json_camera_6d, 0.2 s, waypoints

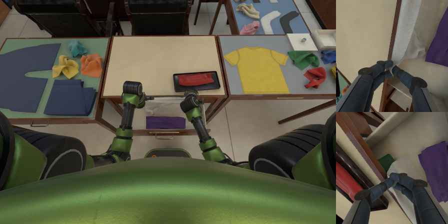R 140 -84 923, 0 7 100, -42 90 -7, 0, tips 0 -4 143, 12 4 144, -12 8 146. L -163 -87 890, 0 -20 98, 9 98 20, 0, tips 0 5 146, 12 -6 148, -12 -4 147. Base. Head 0 69. Camera 1638, 0 -36 -93
{"right": {"position": [0.140, -0.084, 0.923], "rotation": [0.907, 0.419, -0.029, -0.420, 0.905, -0.065], "gripper": 0.000, "thumb": [0.000, -0.004, 0.143], "index": [0.012, 0.004, 0.144], "middle": [-0.012, 0.008, 0.146]}, "left": {"position": [-0.163, -0.087, 0.890], "rotation": [0.996, -0.090, -0.019, 0.092, 0.976, 0.199], "gripper": 0.000, "thumb": [0.000, 0.005, 0.146], "index": [0.012, -0.006, 0.148], "middle": [-0.012, -0.004, 0.147]}, "base": [0.000, 0.000, 0.000], "head": [0.000, 1.198]}

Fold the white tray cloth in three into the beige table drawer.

{"right": {"position": [0.140, -0.077, 0.869], "rotation": [0.907, 0.420, -0.029, -0.421, 0.905, -0.067], "gripper": 0.001, "thumb": [0.000, 0.003, 0.140], "index": [0.012, 0.000, 0.142], "middle": [-0.012, 0.000, 0.142]}, "left": {"position": [-0.163, -0.079, 0.836], "rotation": [0.996, -0.088, -0.026, 0.092, 0.955, 0.282], "gripper": 0.000, "thumb": [0.000, -0.011, 0.139], "index": [0.012, 0.008, 0.142], "middle": [-0.012, 0.008, 0.142]}, "base": [0.000, 0.000, 0.000], "head": [0.006, 1.198]}
